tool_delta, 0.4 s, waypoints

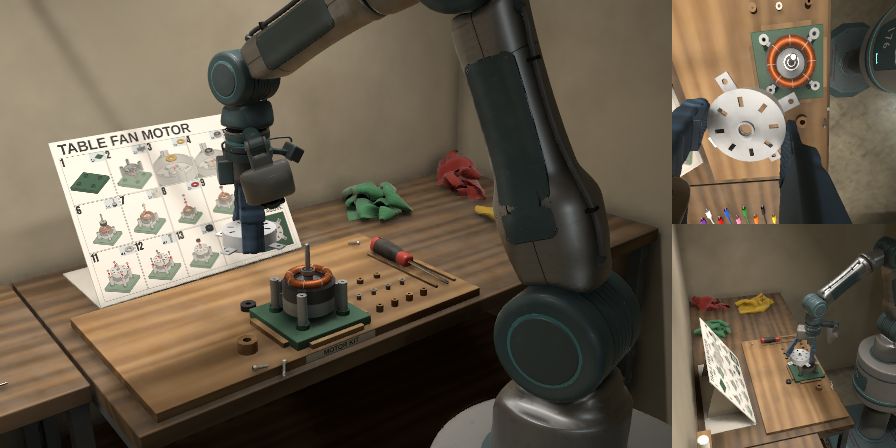R -133 415 1039, -1 100 0, 24 1 -97, 82. Base. Camera 579, -1 35 94, 100 2 0

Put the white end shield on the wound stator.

R593522476499501459489 B500500500
